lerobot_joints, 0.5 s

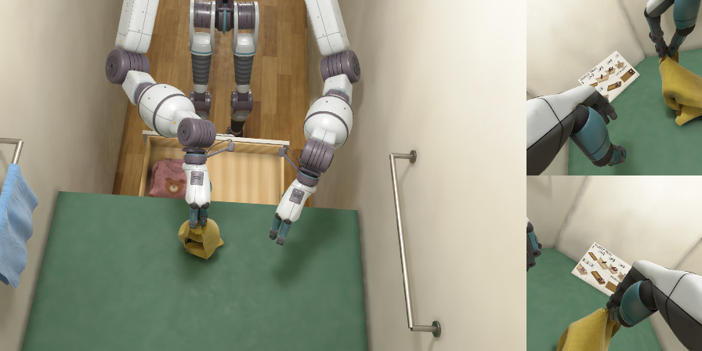R joints 47 17 -34 90 -1 -66 41, 870 -98 1050, 41 -2 -91, 91 -7 41, 0, tips 17 45 154, 30 59 154, 6 66 156. L joints 50 23 -31 79 40 -59 -1, 872 144 999, 20 -9 -98, -89 41 -22, 60, tips 21 -17 153, 30 -98 155, 5 -98 155. Torso joints 569. Base. Camera 1405 -96 2385, -45 13 -88, 6 99 11
{"right_j1.pos": 47.3, "right_j2.pos": 17.3, "right_j3.pos": -34.5, "right_j4.pos": 90.2, "right_j5.pos": -1.1, "right_j6.pos": -65.8, "right_j7.pos": 40.8, "right_grip.pos": 0, "right_thumb_x.pos": 17.4, "right_thumb_y.pos": 45.1, "right_thumb_z.pos": 153.7, "right_index_x.pos": 30.0, "right_index_y.pos": 59.4, "right_index_z.pos": 153.8, "right_middle_x.pos": 5.7, "right_middle_y.pos": 65.7, "right_middle_z.pos": 155.6, "left_j1.pos": 50.4, "left_j2.pos": 23.2, "left_j3.pos": -30.6, "left_j4.pos": 78.8, "left_j5.pos": 39.8, "left_j6.pos": -58.8, "left_j7.pos": -1.1, "left_grip.pos": 51, "left_thumb_x.pos": 21.3, "left_thumb_y.pos": -17.4, "left_thumb_z.pos": 152.9, "left_index_x.pos": 29.9, "left_index_y.pos": -97.7, "left_index_z.pos": 154.7, "left_middle_x.pos": 5.3, "left_middle_y.pos": -98.2, "left_middle_z.pos": 154.6, "t1.pos": 569.2, "forward.pos": 0.0, "left.pos": 0.0, "turn_left.pos": 0.0}

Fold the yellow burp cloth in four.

{"right_j1.pos": 48.4, "right_j2.pos": 18.8, "right_j3.pos": -33.7, "right_j4.pos": 93.6, "right_j5.pos": -3.9, "right_j6.pos": -63.8, "right_j7.pos": 41.6, "right_grip.pos": 0, "right_thumb_x.pos": 24.2, "right_thumb_y.pos": 75.2, "right_thumb_z.pos": 142.1, "right_index_x.pos": 28.1, "right_index_y.pos": 44.3, "right_index_z.pos": 147.0, "right_middle_x.pos": 6.6, "right_middle_y.pos": 54.5, "right_middle_z.pos": 149.9, "left_j1.pos": 50.3, "left_j2.pos": 23.1, "left_j3.pos": -30.7, "left_j4.pos": 78.7, "left_j5.pos": 39.8, "left_j6.pos": -58.8, "left_j7.pos": -1.1, "left_grip.pos": 51, "left_thumb_x.pos": 21.4, "left_thumb_y.pos": -17.2, "left_thumb_z.pos": 153.0, "left_index_x.pos": 29.9, "left_index_y.pos": -97.7, "left_index_z.pos": 154.7, "left_middle_x.pos": 5.3, "left_middle_y.pos": -98.3, "left_middle_z.pos": 154.5, "t1.pos": 569.6, "forward.pos": 0.1, "left.pos": 0.0, "turn_left.pos": 0.0}
